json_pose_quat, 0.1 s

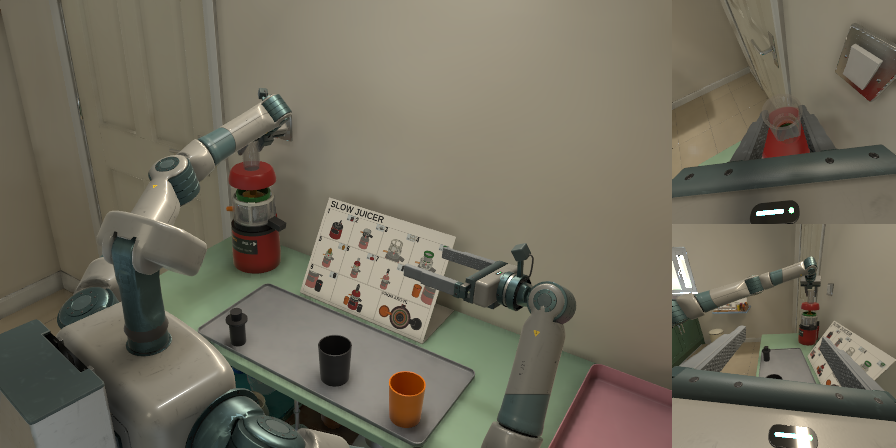R 616 -134 406, -3 100 -7, 99 2 -14, 128. L 796 659 396, 22 72 -65, 96 -28 0, 51. Camera -309 -742 1057, 65 61 -46, 69 -73 1
{"right": {"position": [0.616, -0.134, 0.406], "rotation": [0.522, -0.545, -0.489, -0.438], "gripper": 0.128}, "left": {"position": [0.796, 0.659, 0.396], "rotation": [0.248, -0.728, -0.545, -0.333], "gripper": 0.051}}

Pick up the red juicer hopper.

{"right": {"rotation": [0.522, -0.545, -0.489, -0.439]}, "left": {"position": [0.795, 0.657, 0.378], "rotation": [0.248, -0.729, -0.545, -0.333], "gripper": 0.040}}
